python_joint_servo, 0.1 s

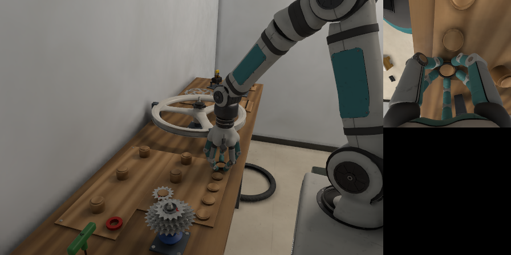R joints 28 15 126 1 39 9, 427 -194 16, 1 0 -100, 80 -61 0, 40, tips 0 -27 146, 27 -8 146, 17 23 146, -17 23 146, -26 -8 146. Torso joints 565. Camera 200 604 553, 35 -83 -44, -91 -40 2
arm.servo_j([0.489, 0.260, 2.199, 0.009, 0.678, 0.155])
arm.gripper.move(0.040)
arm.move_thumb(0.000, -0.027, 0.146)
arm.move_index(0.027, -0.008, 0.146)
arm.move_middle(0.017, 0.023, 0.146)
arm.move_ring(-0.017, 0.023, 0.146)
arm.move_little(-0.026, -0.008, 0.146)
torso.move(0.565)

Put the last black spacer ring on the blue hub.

arm.servo_j([0.489, 0.249, 2.199, 0.009, 0.688, 0.156])
arm.gripper.move(0.026)
arm.move_thumb(0.000, -0.025, 0.146)
arm.move_index(0.024, -0.008, 0.145)
arm.move_middle(0.016, 0.020, 0.145)
arm.move_ring(-0.016, 0.021, 0.145)
arm.move_little(-0.023, -0.008, 0.144)
